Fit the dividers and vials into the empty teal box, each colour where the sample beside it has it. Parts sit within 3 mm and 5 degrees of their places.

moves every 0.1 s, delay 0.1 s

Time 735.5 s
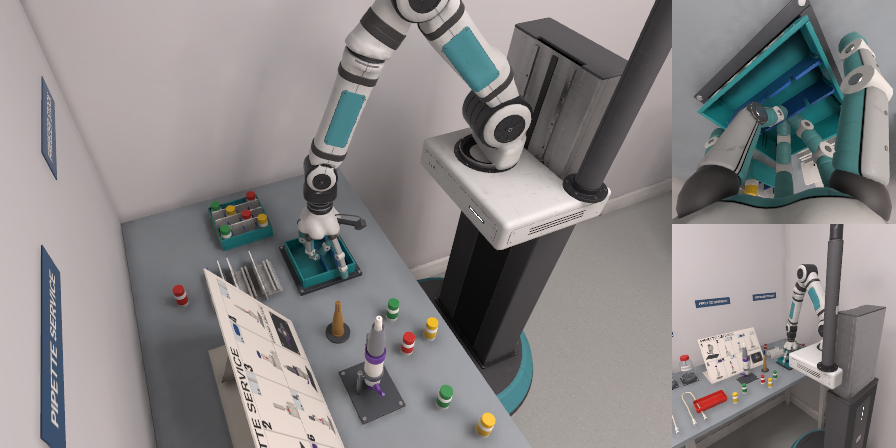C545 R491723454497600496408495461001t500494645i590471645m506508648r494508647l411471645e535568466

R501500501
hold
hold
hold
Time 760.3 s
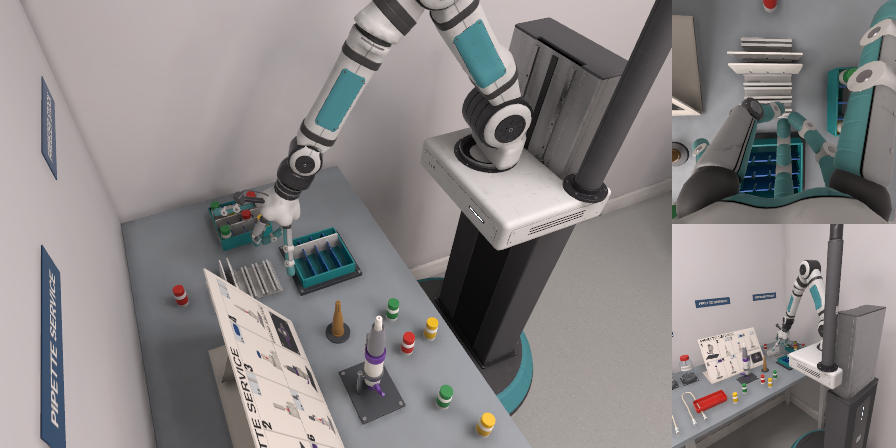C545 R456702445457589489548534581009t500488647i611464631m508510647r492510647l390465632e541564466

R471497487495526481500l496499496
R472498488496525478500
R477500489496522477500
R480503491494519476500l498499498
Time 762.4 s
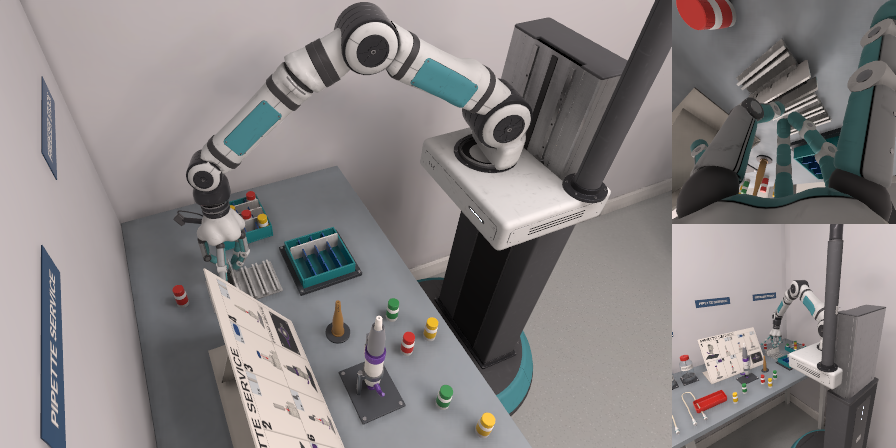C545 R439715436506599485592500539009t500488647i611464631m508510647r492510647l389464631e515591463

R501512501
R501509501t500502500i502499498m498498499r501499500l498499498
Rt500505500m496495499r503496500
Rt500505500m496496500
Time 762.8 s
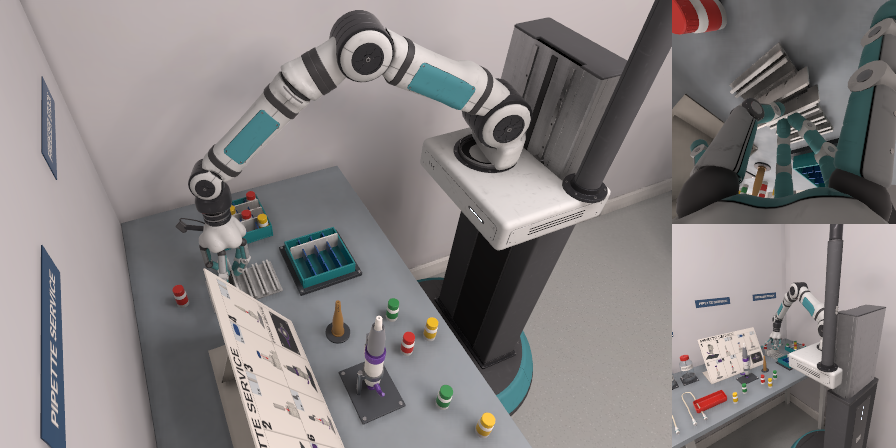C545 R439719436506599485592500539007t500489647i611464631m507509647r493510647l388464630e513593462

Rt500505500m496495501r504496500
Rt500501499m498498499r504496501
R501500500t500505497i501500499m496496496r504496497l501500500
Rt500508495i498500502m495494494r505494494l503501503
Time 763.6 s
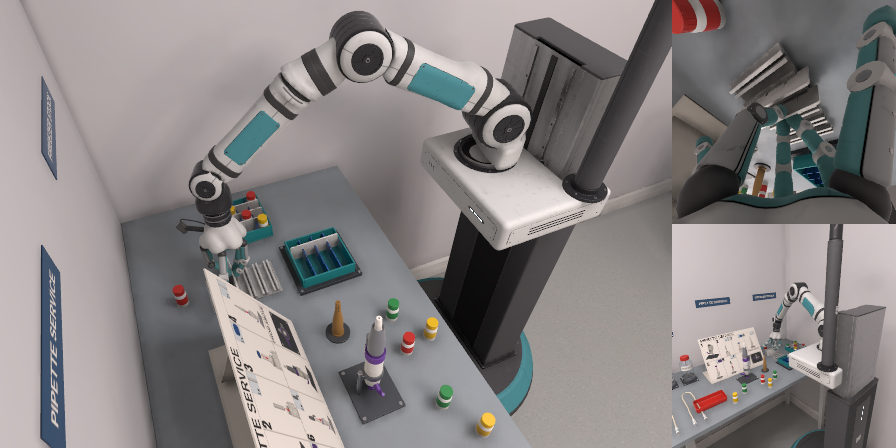C545 R439719436506599485592500539002t500493646i605466636m506507647r494507647l395466636e513593462

R500485501l504502503
R501473501501500501500m493491494l505502503
R505463502502497505500l503501502
R509459503503493509500l503501502
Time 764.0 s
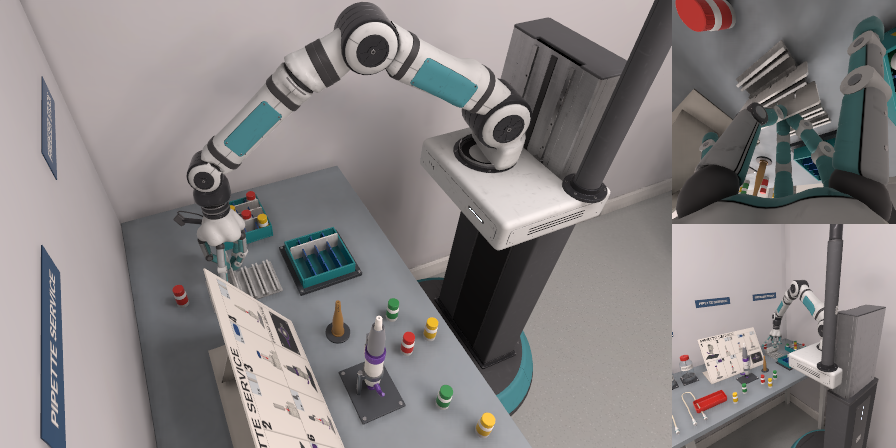C545 R439711437505599486592501540001t500493646i601467640m506507648r494507648l402468641e515590463

R515471505506489516500l504501502
R521487507508485523500l503501501
R526496507505480525500
R528498509503477523500r506493495l503501502
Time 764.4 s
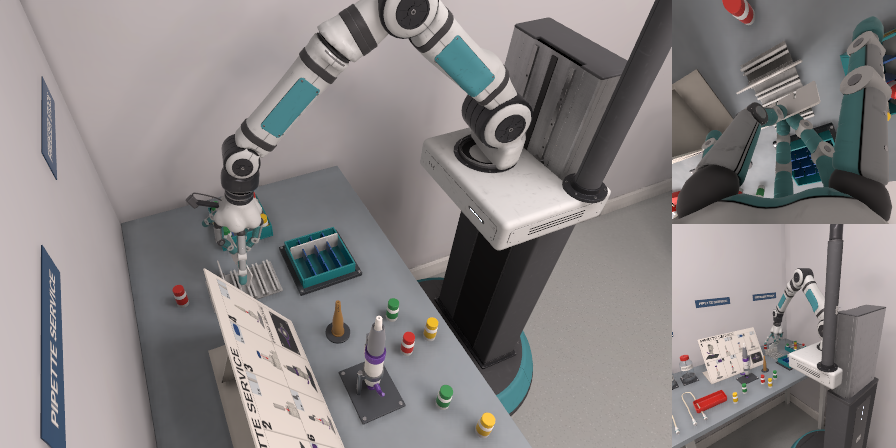C545 R447701439475597493575524561001t500493646i600467640m506507648r494507648l405469642e534569463

R530500511504475520500l505502503
R530501512506474517500
R527501511507477512500m492491493l502500501
R524500509508481507500
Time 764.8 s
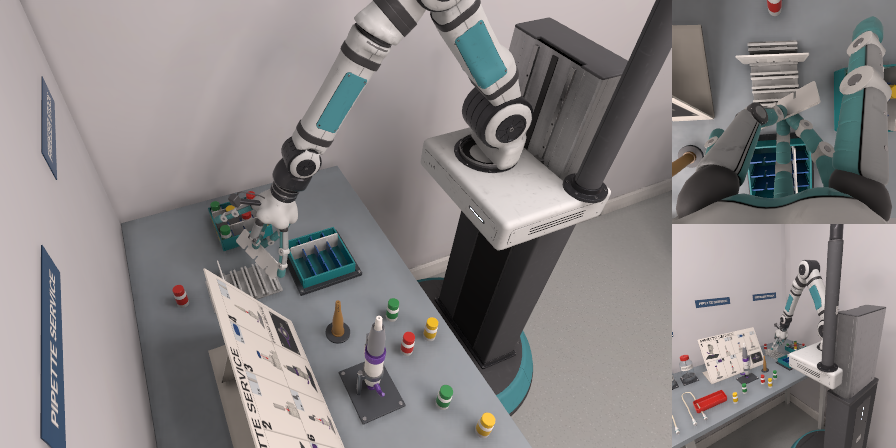C545 R460701443454588488539532586001t500493646i600467640m506507648r494507648l410471645e544562466

R522500509509482503500
R525501510512479499500
R528501510515475494500
R528500510515475489500
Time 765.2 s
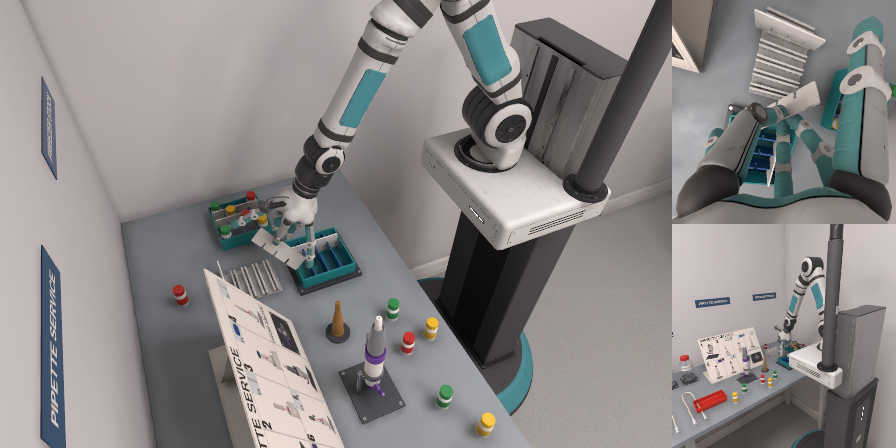C545 R471702447459591490508515599001t500493646i600467640m506507647r493507648l409470645e549559467

R526500509513476485500
R522501508511478481500r506494495
R518503507511481477500
R514505506511485474500
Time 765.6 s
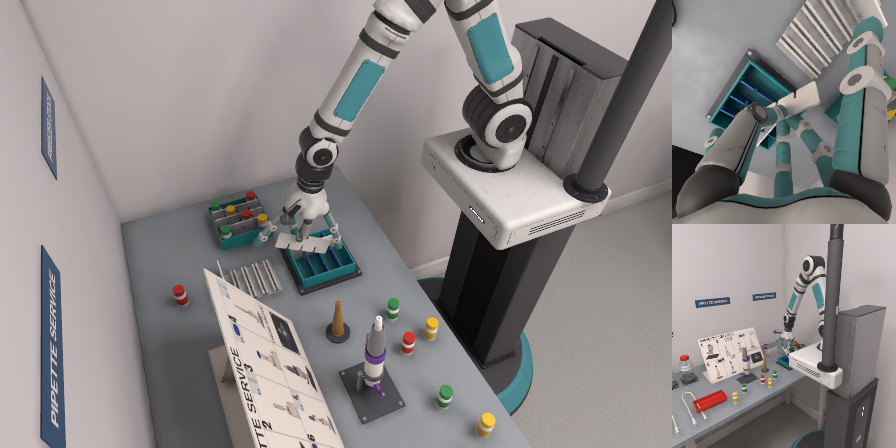C545 R482703450489599498476500597001t500493646i600467640m506507647r493507648l409470645e548559467

R511507505511487474500
R508510503508491481500
R505513502505495489500
R504510502503497494500m492491493r506495496
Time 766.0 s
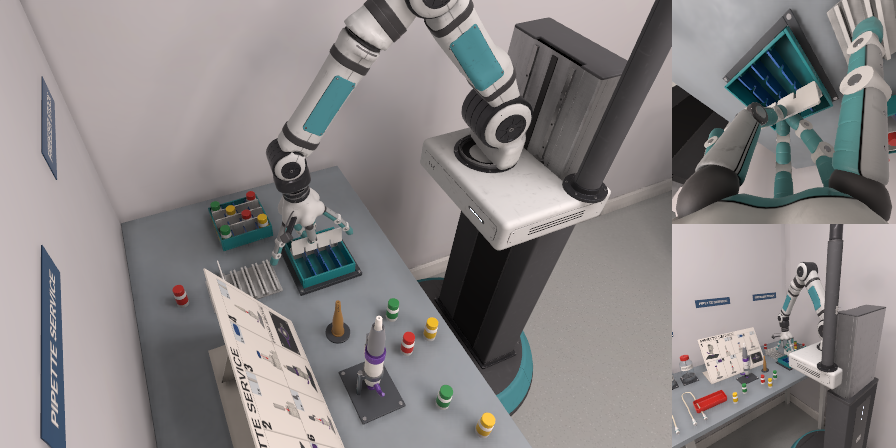C545 R486707451516598509462498593001t500493646i600467640m506507647r493507647l409470645e539565464

R502504501501499498500
hold
Rr507492495
R500499501
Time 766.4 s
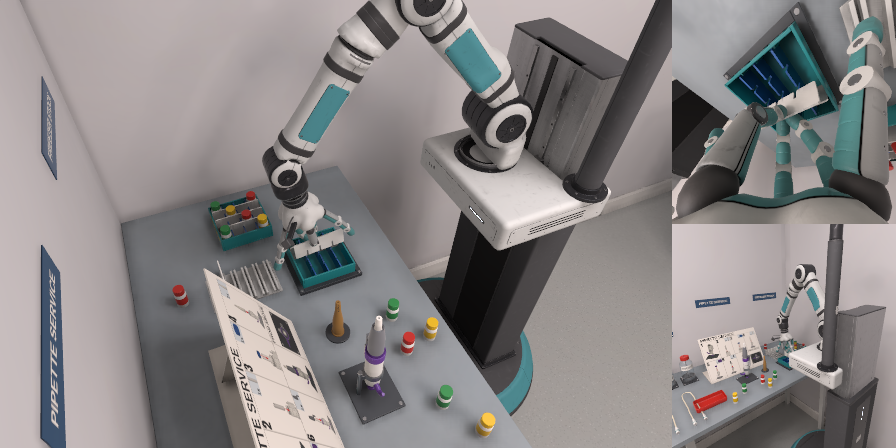C545 R487709452519597511461497592001t500493646i600467640m506507647r493508648l409470645e536568463

hold
hold
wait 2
R501500501502499501500
R500500500503499501500
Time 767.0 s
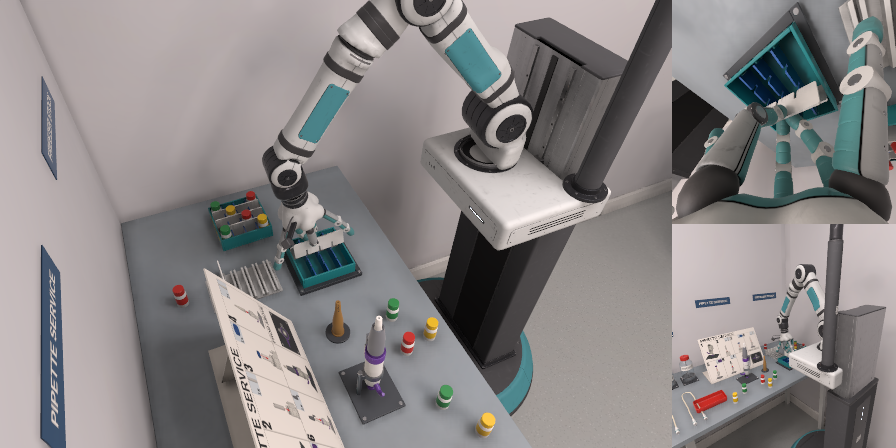C545 R487709452519597511461497592001t500493646i600467640m506507647r493507648l409470645e536568462

R500502500502499501500
R501503501
R501503501
R500503501t499508496m492490493r508492494
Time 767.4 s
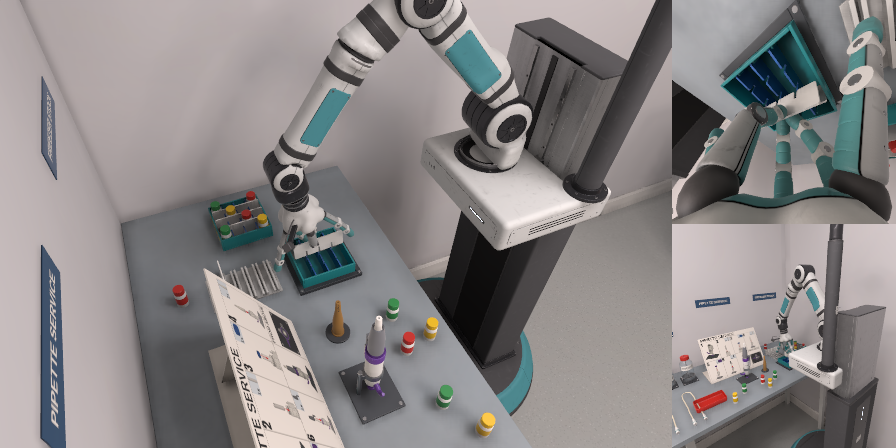C545 R487710452518597514459494591001t500493646i600467640m506507647r493507648l409470645e535569462

R500502500
R499501500
R499500500
hold
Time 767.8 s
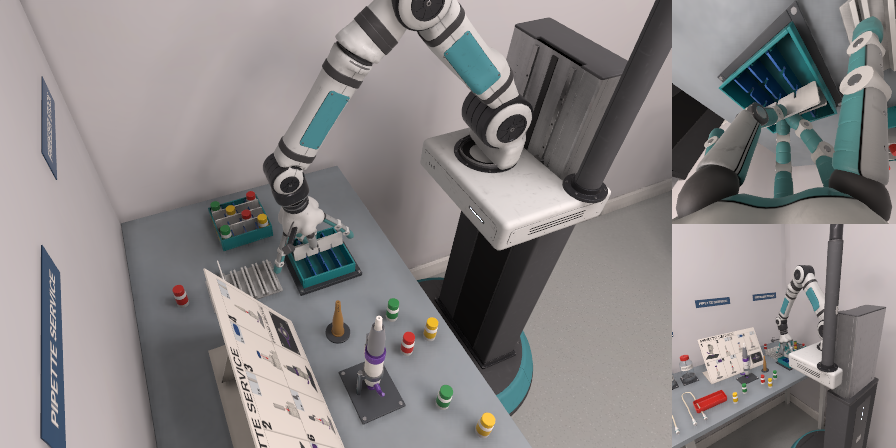C545 R486711451518597514459494591001t500493647i600467640m506507648r494507648l409470645e534569461

R501500501499500501500
R501500501499500503500
R502501502499500504500
R503501502498500504500
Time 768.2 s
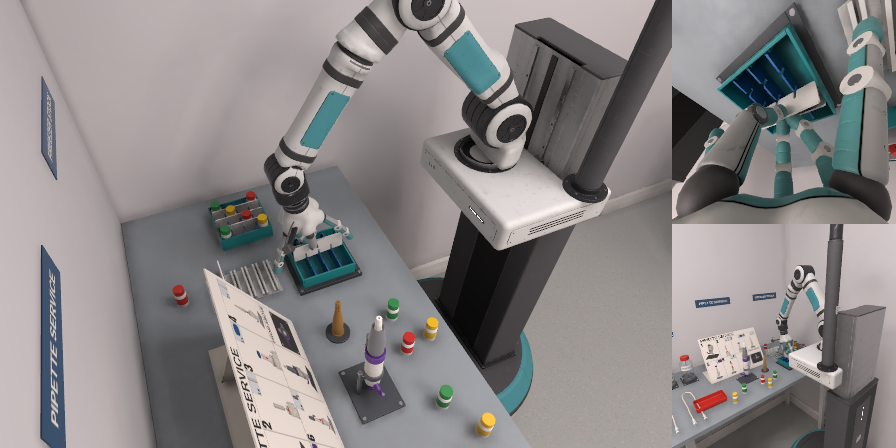C545 R486712451515598514460494591001t500493647i600467640m506507648r494507648l409470645e535569461

R501501501
R501501501
R501501501
hold
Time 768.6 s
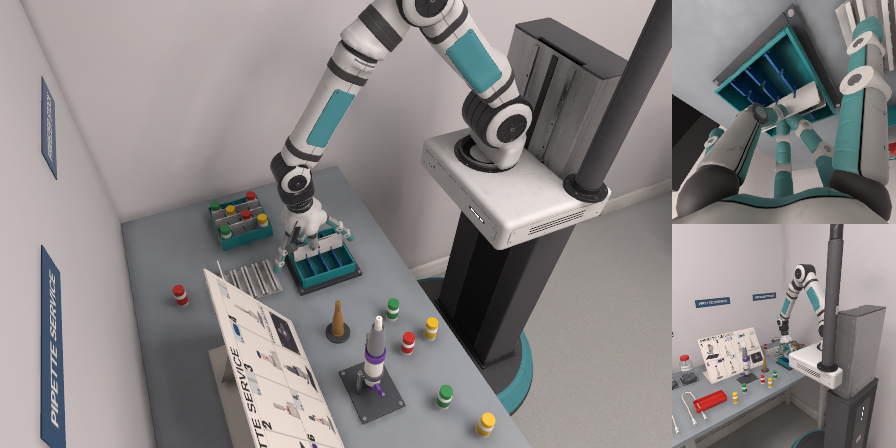C545 R486712452512598512460494591001t500493647i600467640m506507648r494507648l409470645e536568462

hold
hold
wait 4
R501502501
R501504501m493490492r508492493
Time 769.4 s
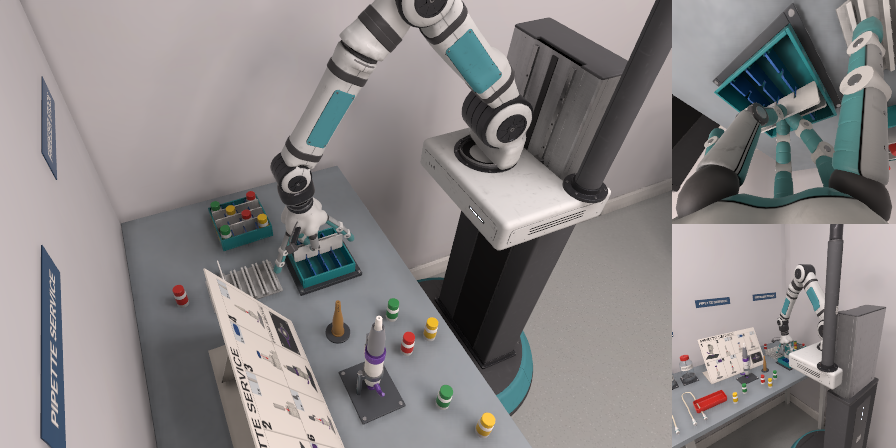C545 R487713452513598512460494591001t500493647i600467640m506507648r494507648l409470645e536568462

R500505501
R500504501
R501504501
R501504501
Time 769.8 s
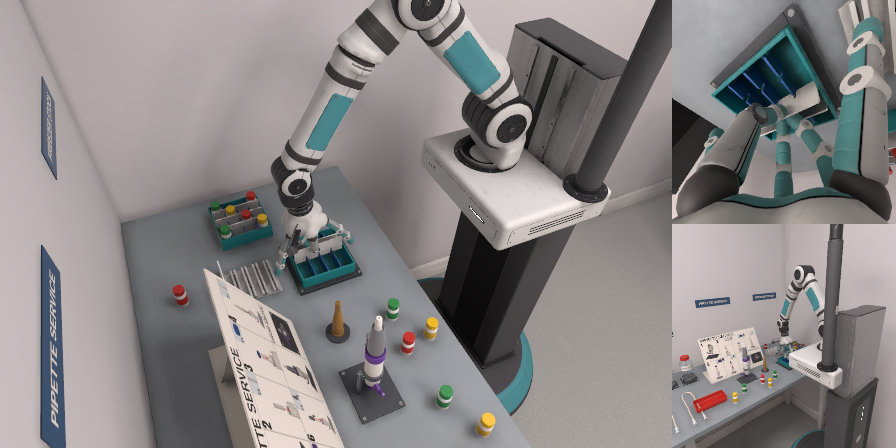C545 R487715452513598512460494591001t500493647i600467640m506507647r494507647l409470645e534569461

R500505501
R500506501
R501507501
R501507500
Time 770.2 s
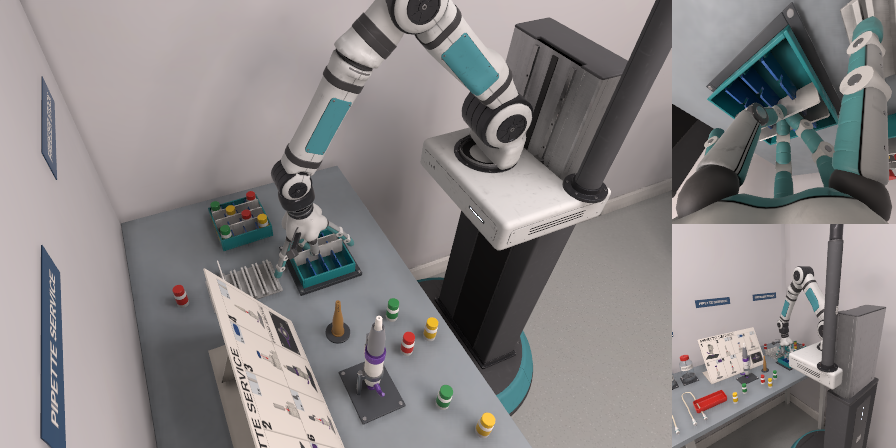C545 R487718452513598512460494591001t500493647i600467640m506507647r494507647l409470645e532571461

R501505500
R500502501
hold
hold
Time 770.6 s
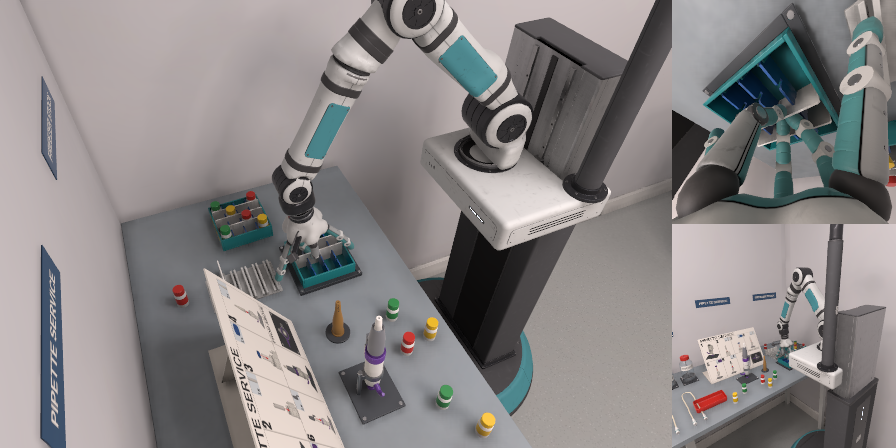C545 R487720452513598512460494591001t500493647i600467640m506507647r494507647l409470645e531572460

hold
Rt500504498m497495497r504496497
Rt500499500m500499500r501500500
Rm500501500r500501500
Rm500501500
Rt500500499m500501499r500501499
Rt500499499m501501499r499501499
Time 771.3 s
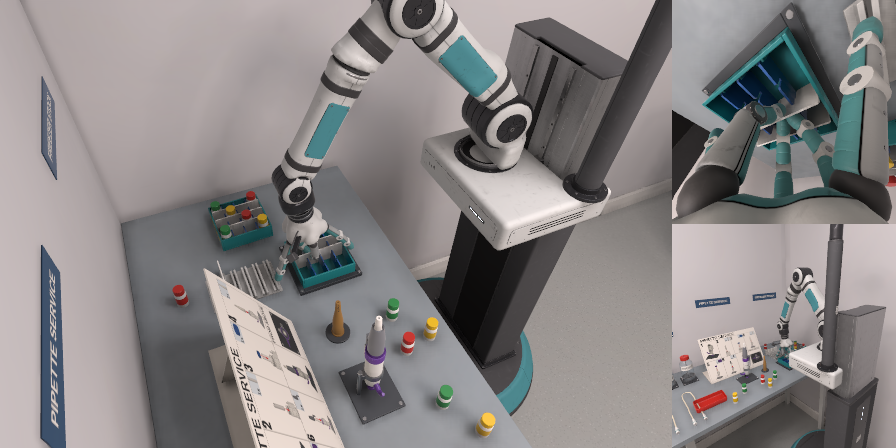C545 R487720452513598512460494591005t500491647i600467640m507508648r493508648l409470645e531572460

Rt500497500m501502500r498502500
Rt500497500m501501500r499502500
Ri504499497l493498496
Ri507498495l487496492
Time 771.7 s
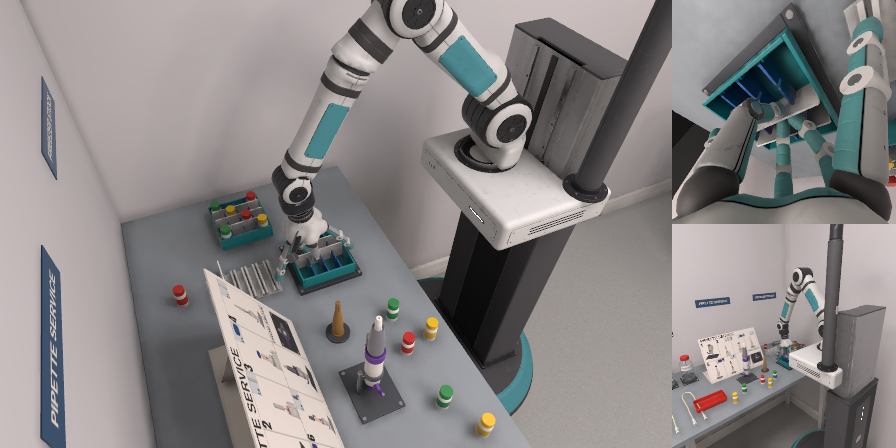C545 R487720452513598512460494591009t500488647i600467640m508510647r491510647l409470645e531572460

Ri510497492m499501499r501500499l487496492
Ri508497493l488496491
R501492501i504499496l491498493
R501481501i504499496l496499497
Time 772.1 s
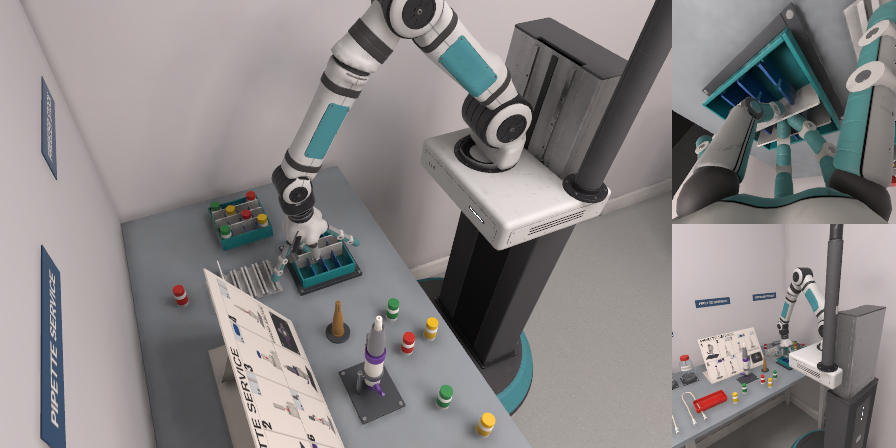C545 R487719452513598512460494591009t500487646i609465633m507510646r492510646l394465635e531572460

R498474500497502504500l496499497
R494472499493507512500i504498496l496499496
R490477498490511519500
R488486497487513523500l496499496
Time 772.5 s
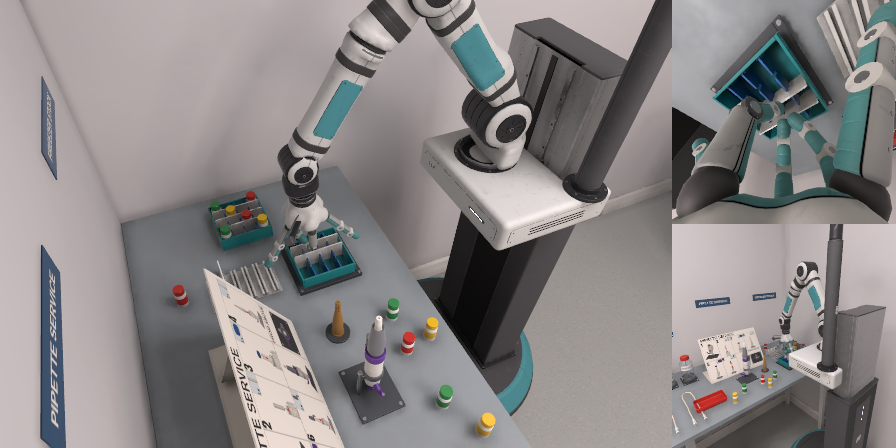C545 R483708451496600503469496595009t500487646i609464632m507510646r492510646l391465632e543562465

R484492495487516523500i504499496l496499496
R479493494487519521500
R476494492487521518500l496498496
R475495492486522515500
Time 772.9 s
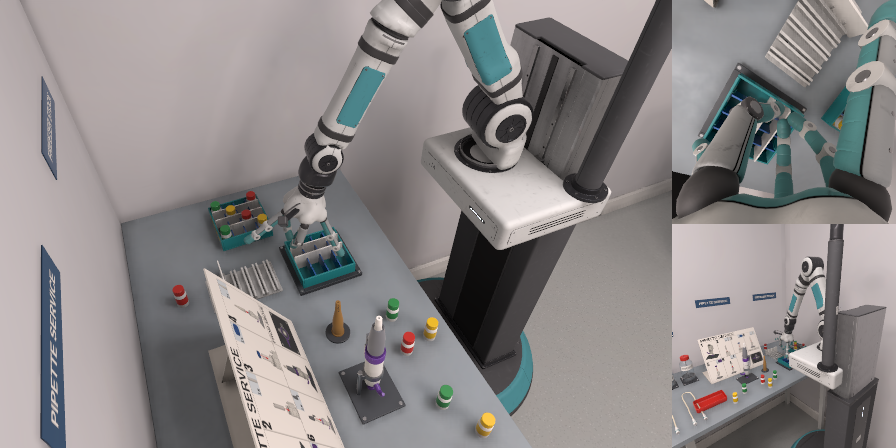C545 R473704447463593490497509600009t500487646i610464632m507510646r492510646l390465632e548560467

R473495491485523511500
R469495489483525506500
R469495489484524501500l499500499
R473496491489521496500l499500499
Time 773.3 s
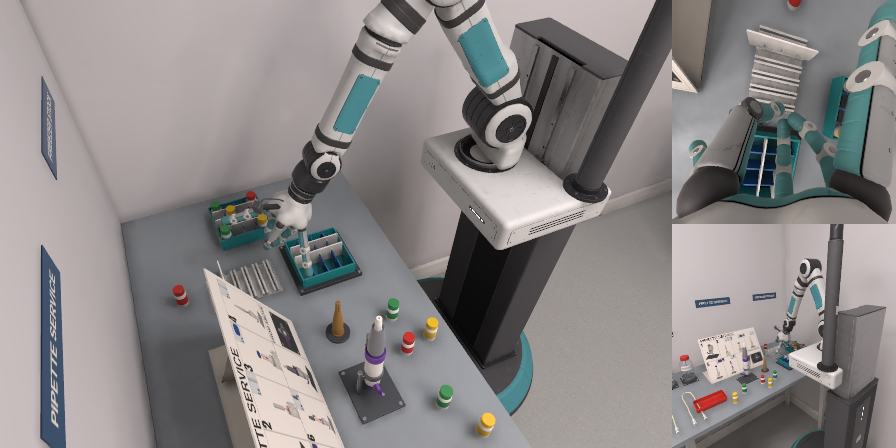C545 R461703443450585486527530591009t500487646i610464632m507510646r492510646l388463630e544562466

R477497492491518492500
R478498492493518489500
R474497491494521484500
R471498491496523480500
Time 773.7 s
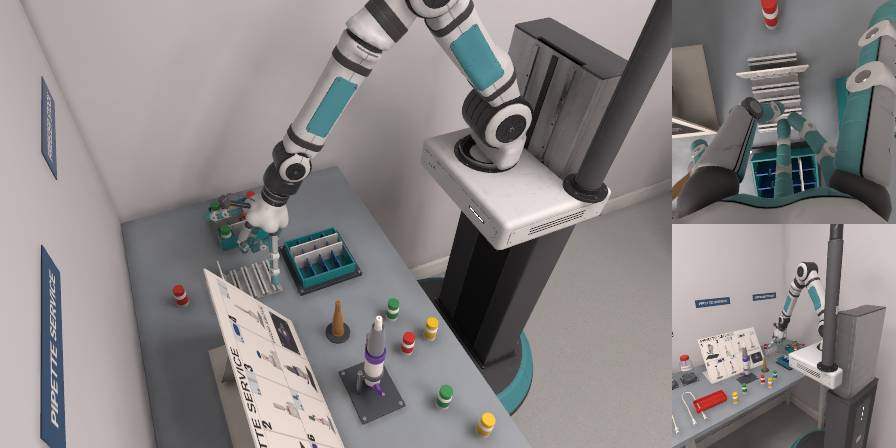C545 R450702440459590489557535574009t500487646i610464632m507510646r492510646l389464631e539565464

R472499492498522477500
R475500493497519476500
R479503494494516476500
R484507496493513480500
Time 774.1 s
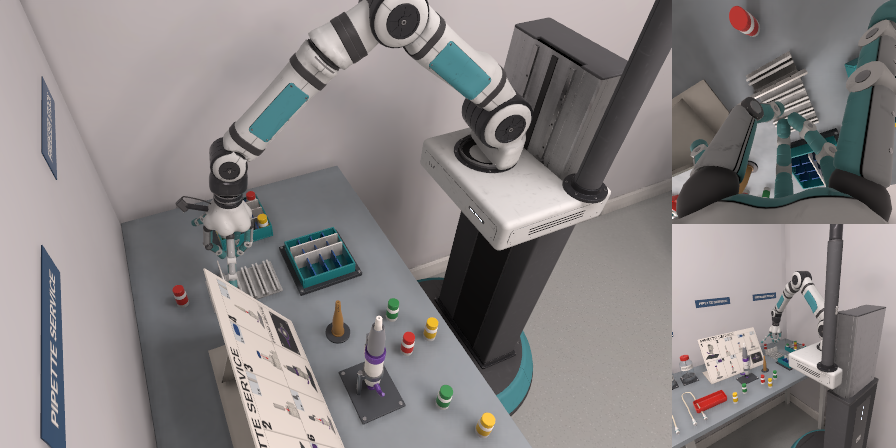C545 R439703436490599492586513550009t500487646i610464632m507510646r492510646l389464631e526577462

R489512498495508487500
R495513499497504493500
R499510500
R500505501
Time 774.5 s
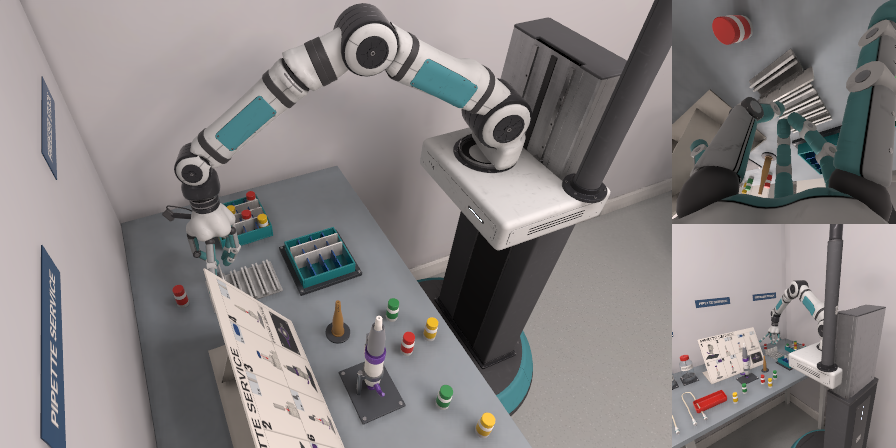C545 R435708435506599485592500539009t500487646i610464632m507510646r492510646l389464631e515591462

R501502501
hold
hold
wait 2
R499508500
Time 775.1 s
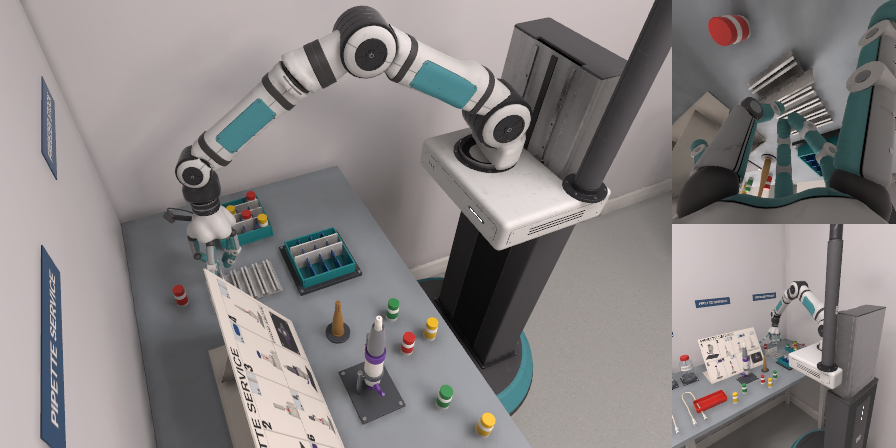C545 R435709435506599485592500539009t500487646i610464632m507510646r492510646l389464631e515591462

R498516499
R498517499
R499515500
R500512500
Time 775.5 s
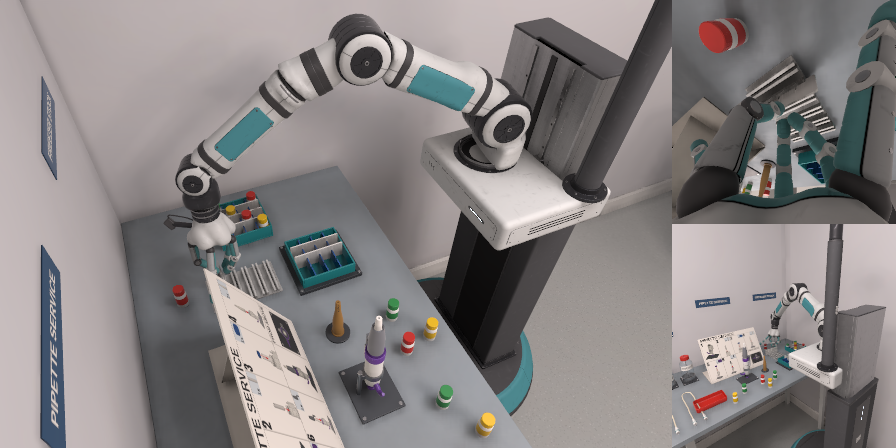C545 R434715434506599485592500539009t500487646i610464632m507510646r492510646l389464631e512595462

R501509501t500501500i503499497m500499500r501499500
R500504501t500505500m498497500r503496500
hold
Rt500505500m497497500r503496500
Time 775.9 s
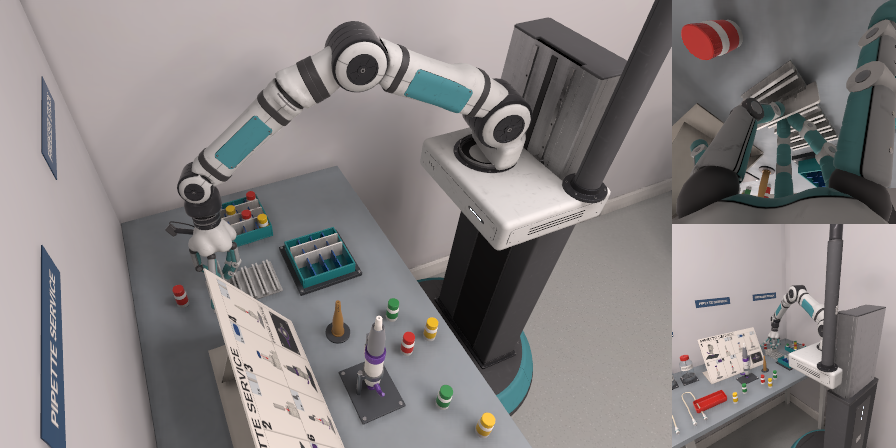C545 R434719434506599485592500539006t500490647i610464632m507509647r493509647l389464631e511598461

Rt500501500m496496500r504495502
Rt500502499m498499499r502498498
Rt500505497i502499498m497497497r504495495l500500499
Rt500509495i498500501m495495495r506494493l503501502
